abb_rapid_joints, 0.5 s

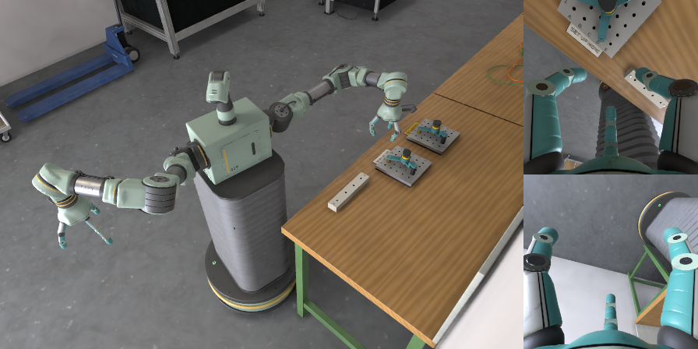R joints 121 20 60 100 13 126 -85, 164 -587 351, 0 0 -100, 0 100 0, 142, tips 0 -82 147, 71 41 147, -71 41 147. L joints 65 99 -46 101 -135 138 -54, 286 589 220, 0 0 -100, 99 -12 0, 75, tips 0 46 147, 39 -23 146, -40 -22 147. Torso joints 330. Base. Camera 1069 -431 1264, -62 32 -72, 54 84 -8
T_ROB_R: MoveAbsJ [121.2,20.1,60.1,99.6,13.4,125.7,-85.0], vmax, fine, tool0;
T_ROB_R: g_MoveTo 142.1;
T_ROB_R: Set_thumb [0.0,-81.8,146.7];
T_ROB_R: Set_index [70.7,40.8,146.7];
T_ROB_R: Set_middle [-70.7,40.8,146.7];
T_ROB_L: MoveAbsJ [64.6,98.7,-45.7,100.8,-135.1,138.2,-54.5], vmax, fine, tool0;
T_ROB_L: g_MoveTo 75.1;
T_ROB_L: Set_thumb [0.0,45.7,146.7];
T_ROB_L: Set_index [39.2,-22.7,146.4];
T_ROB_L: Set_middle [-39.7,-22.5,146.8];
Set_torso [329.8];
Set_base [0.0,0.0,0.0];

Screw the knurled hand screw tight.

Stop;
